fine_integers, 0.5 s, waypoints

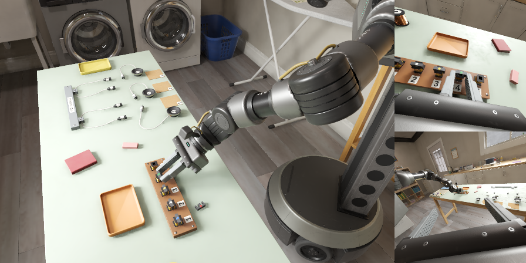R 438 -97 315, 15 98 -14, 99 -15 -3, 110. L 540 641 33, 58 58 -57, 71 -71 0, 24. Camera 258 1101 654, 28 -70 -66, -93 -37 0
43846,-9688,31457,-14398,-12061,-12224,11000,54030,64141,3323,-23200,-9582,-12034,2419

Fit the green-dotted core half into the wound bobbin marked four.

43882,-9669,31455,-14403,-12059,-12222,11000,54041,64150,3001,-23211,-9574,-12026,3919
